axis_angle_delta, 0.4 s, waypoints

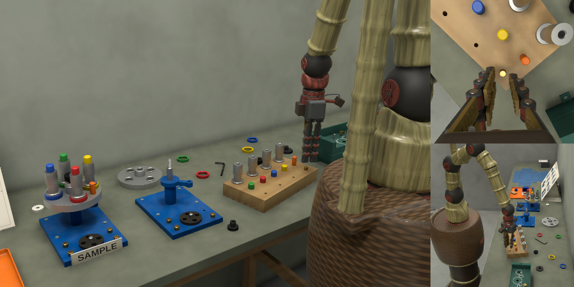R 437 -71 94, -1 0 -100, 95 -32 -1, 22. Base. Camera -548 717 618, 84 -40 -37, -43 -90 1

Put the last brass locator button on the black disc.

position: 0.2 0.0 -3.2; rotation: -0.91 -0.41 0.09 0.2
